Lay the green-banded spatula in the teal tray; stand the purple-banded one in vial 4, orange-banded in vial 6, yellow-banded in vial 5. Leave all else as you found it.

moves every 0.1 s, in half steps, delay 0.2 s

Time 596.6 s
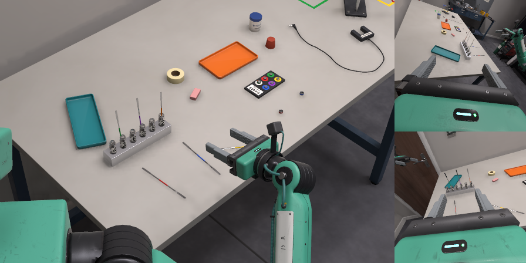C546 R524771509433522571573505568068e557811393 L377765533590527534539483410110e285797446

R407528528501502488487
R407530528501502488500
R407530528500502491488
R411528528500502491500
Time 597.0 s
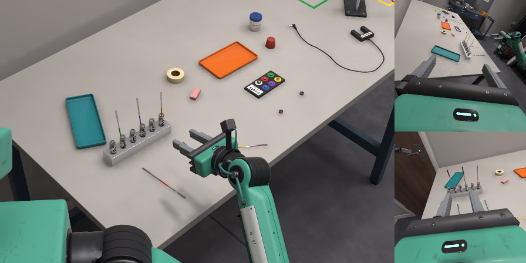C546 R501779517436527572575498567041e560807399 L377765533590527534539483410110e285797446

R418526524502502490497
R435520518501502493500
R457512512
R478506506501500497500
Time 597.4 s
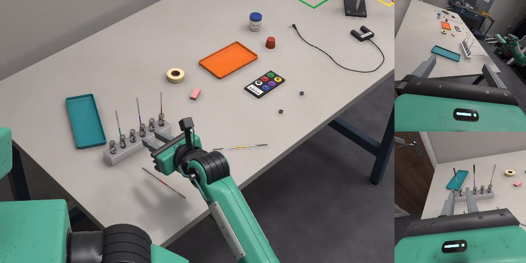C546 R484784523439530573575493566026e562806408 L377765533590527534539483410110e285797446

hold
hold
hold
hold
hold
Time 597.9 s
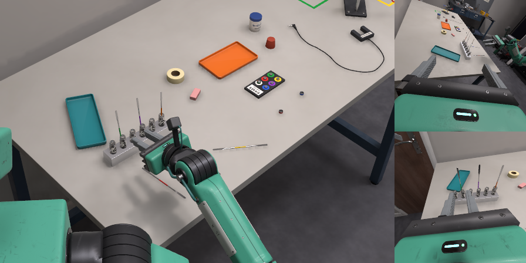C546 R480786524439531573575492565026e560808413 L377765533590527534539483410110e285797446

R500496496
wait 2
R497500499
R494504505
R488510512500500500496
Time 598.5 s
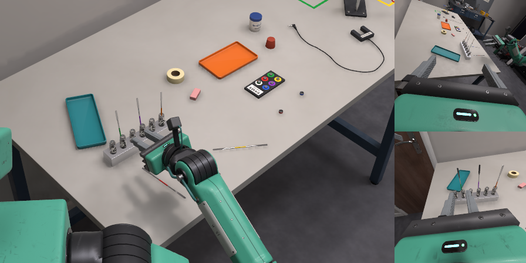C546 R480786524439531573575492565026e560808413 L377765533590527534539483410110e285797446

R477520527
R466530539500500500497
R459536544
R459536544501500502500
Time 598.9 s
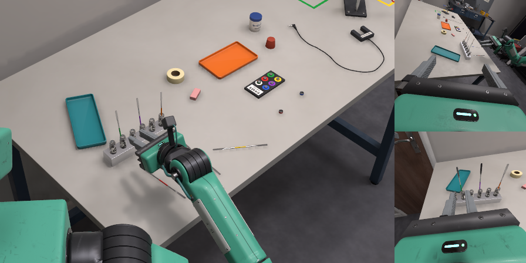C546 R477790529439531573575492565019e557811417 L377765533590527534539483410110e285797446

R464530540
R470522535
R477512527e477512531
R484506517e485506523
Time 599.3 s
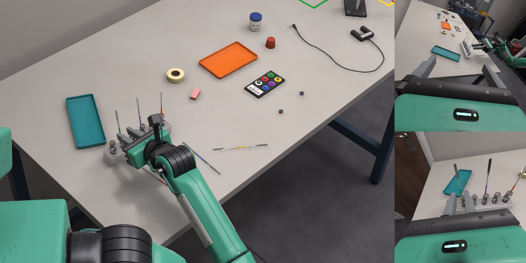C546 R468797539439530573575493565019e548818426 L377765533590527534539483410110e285797446

R492502506e491504513
Re496502506
hold
R501498497500500500481
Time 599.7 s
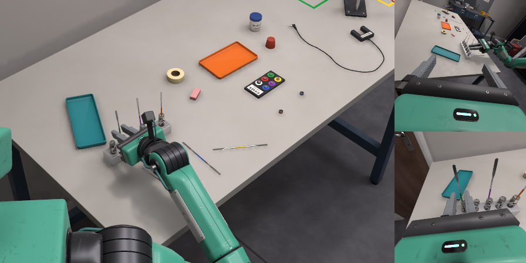C546 R465799543439530573575493565019e545820431 L377765533590527534539482410110e285797446

hold
hold
hold
hold
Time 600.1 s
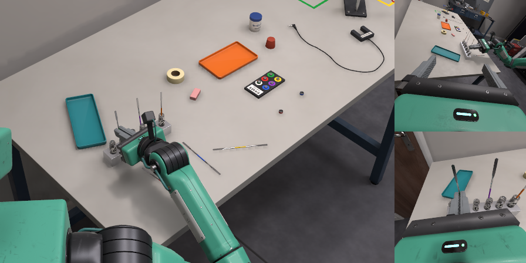C546 R465799542439530573575493565002e545820431 L377765533590527534539483410110e285797446

hold
R502486499
R504470498499500503500
R504450498499500507500
R504436498500500509500
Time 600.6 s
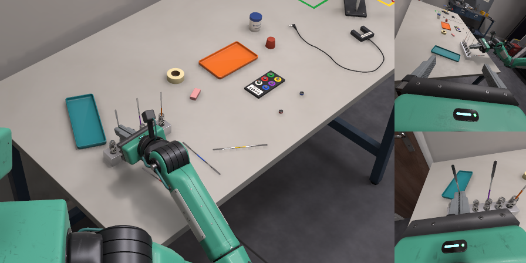C546 R466796543439530573575494565002e545819432 L377765533590527534539482410110e285797446

R504430500500500509500
R504436500
R495454504504492498500
R486472509508482489500
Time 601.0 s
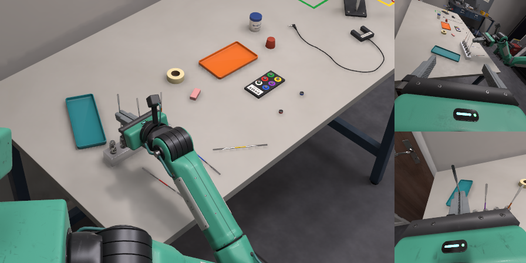C546 R467782543437527573576498565002e546816438 L377765533590527534539483410110e285797446

R481486511512478483500
R479492512512474479500
R478496515512474479500
R478496515512474479500
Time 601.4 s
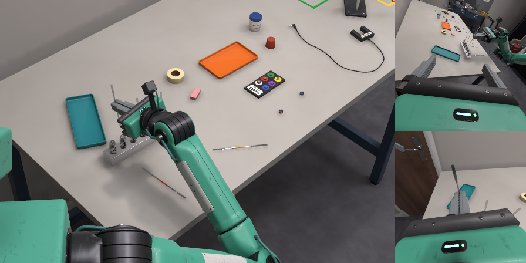C546 R463778545431529566566487574002e548811443 L377765533590527534539483410110e285797446

R477496513514474478500
R478496515513472476500
R478496515511472477500
R478496515512474479500
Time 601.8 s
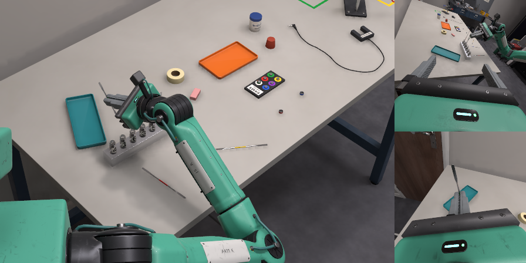C546 R458778550423537552542468585002e547804456 L377765533590527534539483410110e285797446

R480496514512474479500
R480496514512474479500
R480496514514474478500
R480498514514474478500
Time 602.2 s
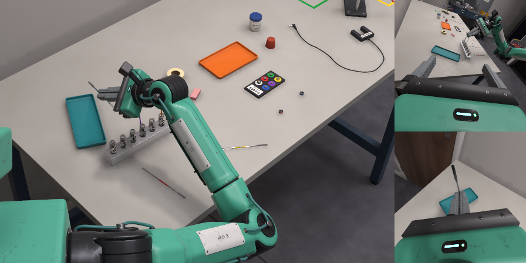C546 R453778553421546540518455587002e543799466 L377765533590527534539483410110e285797446

R480498514511474477500
R481496516511474477500
R481496516514474478500
R483496515514474478500
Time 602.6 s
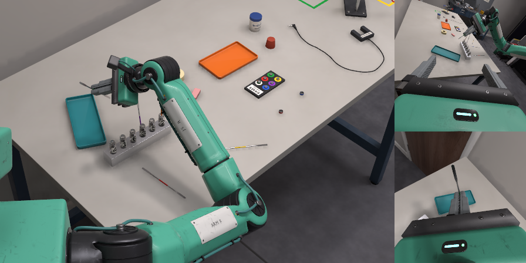C546 R448777557423557528491446584002e537793476 L377765533590527534539483410110e285797446

R484500512512474479500
R486504511512474479500
R487510511514474478500
R489514510513474476500
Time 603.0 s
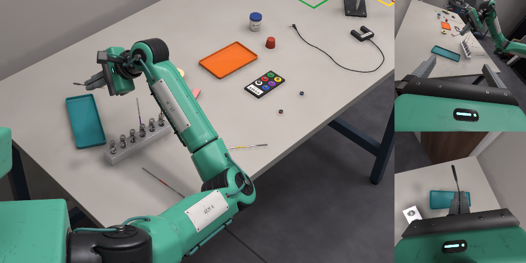C546 R445778560427566520468442575002e532788482 L377765533590527534539483410110e285797446

R493520508513476476500
R495522504514476478500
R495526503512474479500
R497528504512474479500
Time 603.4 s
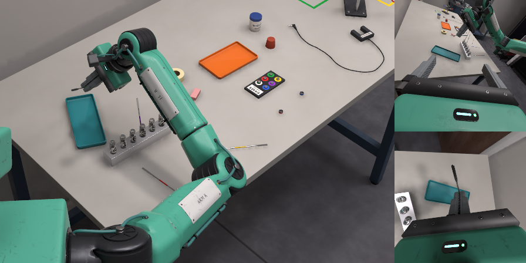C546 R442783563438577513442443558002e526782489 L376765533590527534539482410110e285797446

R495526504512474479500
R495528504513474476500
R498528505513474476500
R498526505512474479500
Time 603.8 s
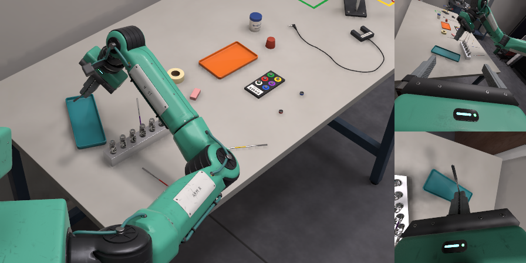C546 R441789564450586509422451539002e522779492 L376765533590527534539482410110e285797446

R495526504512474479500 L501498497
R498526505514474478500
R498526505514474478500
R496526506512474479500
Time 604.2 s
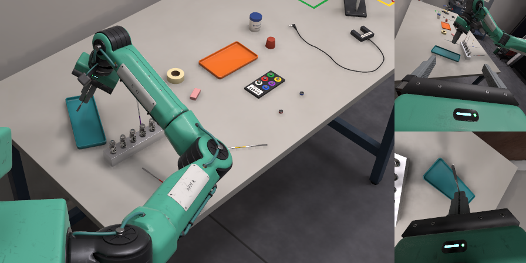C546 R441796566464593508409463518002e518776495 L376765533590527534539482410110e285797446

R496526506512474479500
R499526507513474476500
R499526507514474478500
R496524506512474479500
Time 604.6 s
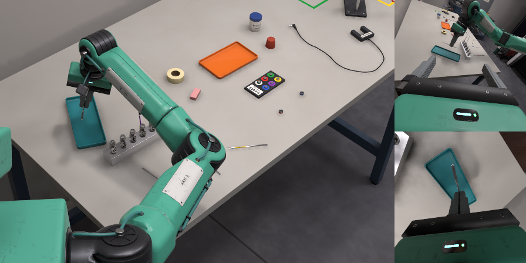C546 R440802568478597511402479495002e514774497 L376765533590527534539482410110e285797446

R496522506512476479500
R499520507511478481500
R500514504507484488500
R498508501505490493500
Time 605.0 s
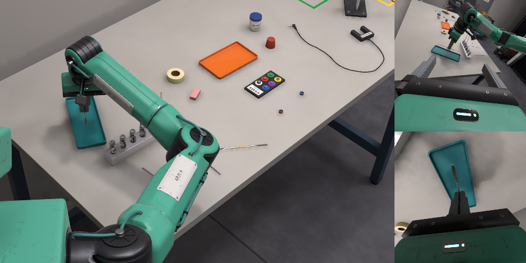C546 R439807570490598517403494478002e511772498 L376765533590527534539482410110e285797446

R500502500503496496500
hold
hold
R501498497
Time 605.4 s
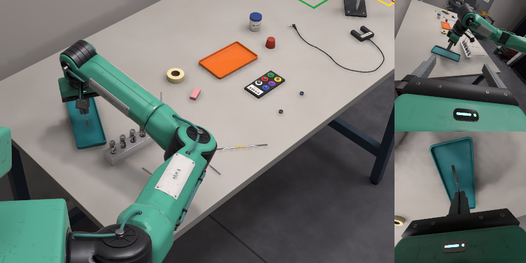C546 R439809571494598519404500471002e510772499 L376765533590527534539482410110e285797446

hold
hold
hold
R503498496
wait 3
R501508497e493512499
R501520497
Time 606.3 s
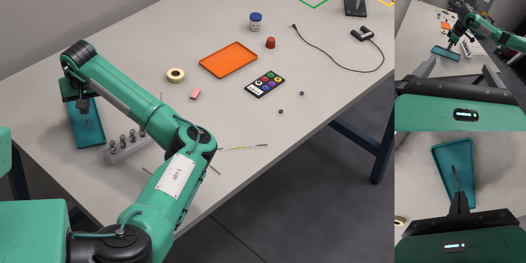C546 R439809570494598519404500472002e510772499 L376765533590527534539482410110e285797446

R500528500
R500530500
R501526497
R501516497500500500512
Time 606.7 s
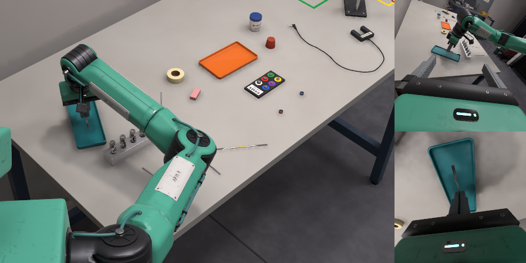C546 R439813570494598519404500472002e510775498 L376765533590527534539483410110e285797446

R501506497
hold
hold
hold
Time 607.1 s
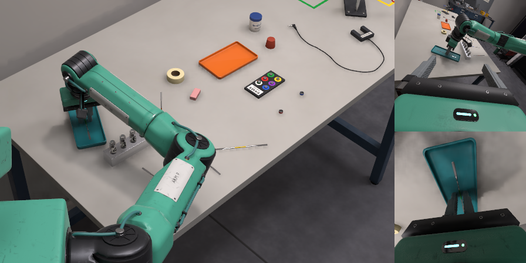C546 R438818570494598519404500472014e510776498 L376765533590527534539482410110e285797446

hold
R503486496
R503470496
R502450495
R503438492501502502500
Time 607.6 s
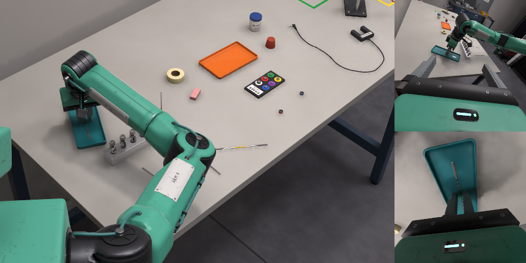C546 R439817570494598519404500472014e510776498 L376765533590527534539482410110e285797446

R506444488497510508500
R508456485494520516503
R512466483492524520500
R511470481491526522500e519514489
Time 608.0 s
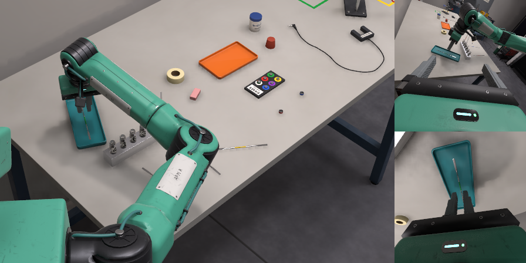C546 R439805569492598518403497475014e512771499 L376765533590527534539483410110e285797446

R509470482492528524500e520520486
R511470481492528524500
R511470481492526524500
R511470481493526521503
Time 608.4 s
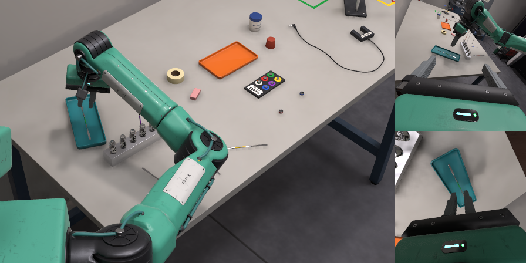C546 R442798565477596515403477498017e519774495 L376765533590527534539482410110e285797445

R511470481493528521500
R509468482492528524500
R510470484492526524500
R512468483492526524500
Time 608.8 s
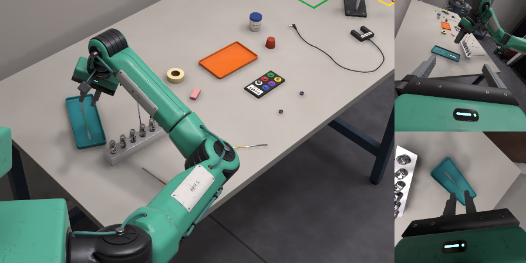C546 R444791561464592516410461520020e525777491 L376765533590527534539482410110e285797446

R512468483491528522500
R512468483493528521503
R510470484493526523500
R512470483492526524500
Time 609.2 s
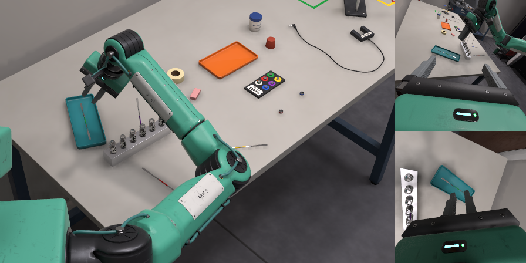C546 R446785558453586518423450539020e529779488 L376765533590527534539482410110e285797446

R514472484491528522500
R516478483491528522500
R518482482492526524500
R521488483493526523500
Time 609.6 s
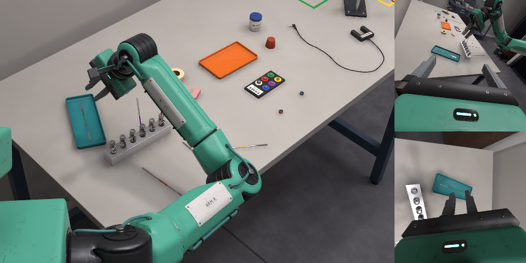C546 R449778555442577525445440558023e537783481 L376765533590527534539482410110e285797446

R523494484493526523500
R527498482492528524500e526528458
R529500482491528522500
R527500482493526521500
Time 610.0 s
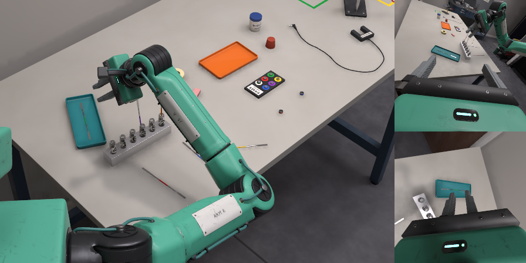C546 R454776551435568534470436571023e544788472 L376765533590527534539482410110e285797446

R527500482493526523500
R527500482493528523503
R529500482491528522500
R530500483491526522500
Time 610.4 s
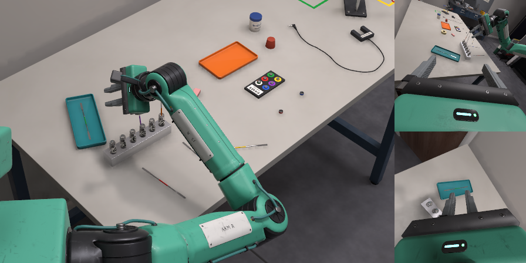C546 R461776547432558544498438578023e551792461 L377765533590527534539482410110e285797445

R530500483493526523500
R529500482493528523500
R531502481491528522500
R530502483491528522500e517518452
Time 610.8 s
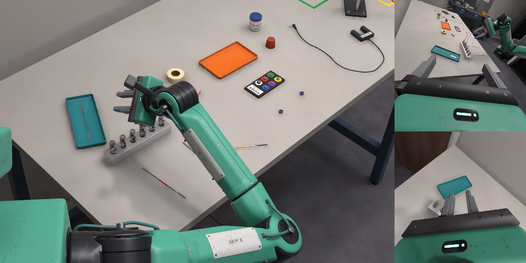C546 R466777544432550554521444580026e556793453 L377765533590527534539482410110e285797445

R530502483493528523500
R530502483493526523500
R527508487493526521500
R522518491491528522500
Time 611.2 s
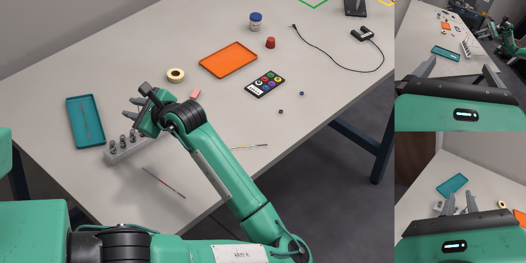C546 R474778540438542566551457575026e562797438 L377765533590527534539482410110e285797446

R520524495492528524500
R519528498493528521500
R516528497493528521500
R516528497493528521500
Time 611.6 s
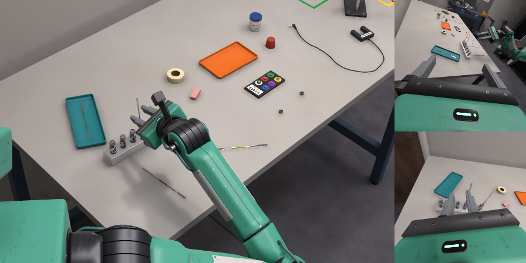C546 R480782539446536576572472564026e559805430 L377765533590527534539483410110e285797446

R517526498493526521500
R516524497494522519500
R512518497495516513500
R506508499497510508500
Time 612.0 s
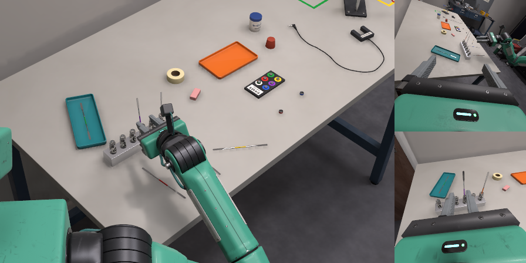C546 R484788539456532584586489549026e550817423 L377765533590527534539483410110e285797446

R502504499
hold
hold
hold
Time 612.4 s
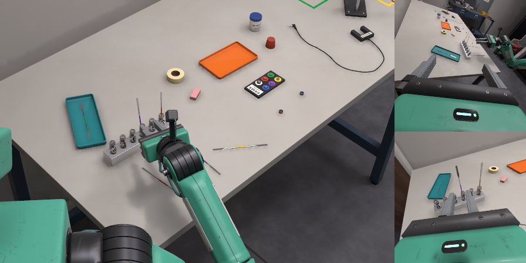C546 R485791539460532586590495544026e548820422 L377765533590527534539483410110e285797446

hold
hold
R499498498
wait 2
R495502504
R490508516500500500494
R484520532
R479526544503500501493
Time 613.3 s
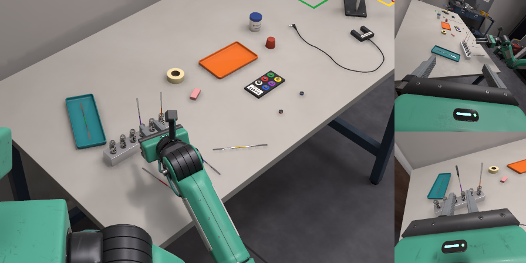C546 R484791540460532586590494544026e546821424 L377765533590527534539483410110e285797446

R478524546
R482518540
R485512529
R489508519
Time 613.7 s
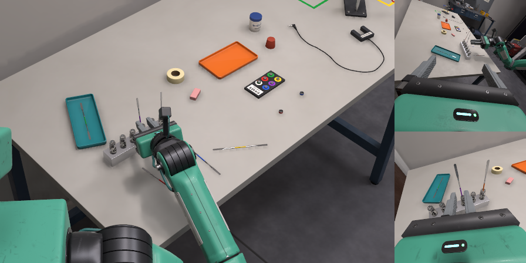C546 R480797550460531586590495544018e540824431 L377765533590527534539482410110e285797446

R495502507
R500498500
hold
R501498497500500500482
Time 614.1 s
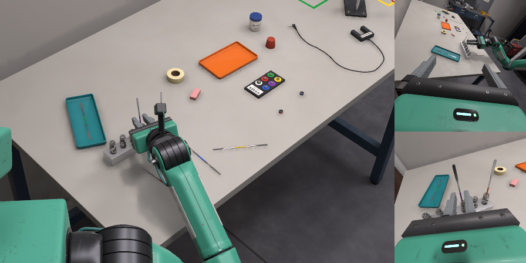C546 R478799554460531586590494544018e538825433 L376765533590527534539482410110e285797446

hold
hold
hold
hold
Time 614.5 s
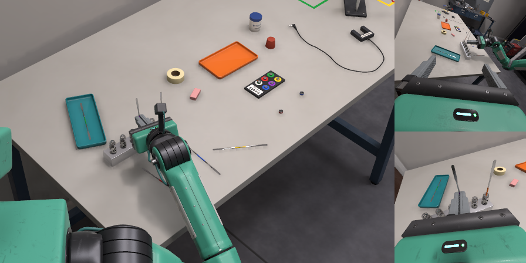C546 R478799554460531586590494544002e538825433 L376765533590527534539483410110e285797446

hold
hold
hold
R502498499
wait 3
R501486497501500502500
R503472496
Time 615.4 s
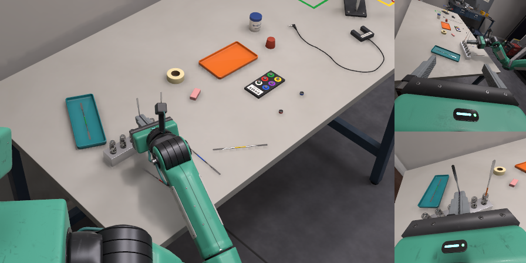C546 R478799554460531586590495544002e538825433 L377765533590527534539483410110e285797446

R503456496502500504500
R503442496503500507500
R505436496502500508500
R503434492502500508500
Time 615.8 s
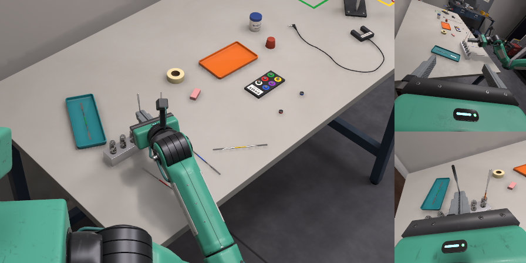C546 R479792553459529587590496543002e539823436 L377765533590527534539483410110e285797446

R498452477503494505500
R490470456502488504500
R482486431501482502500
R474496415502476499500
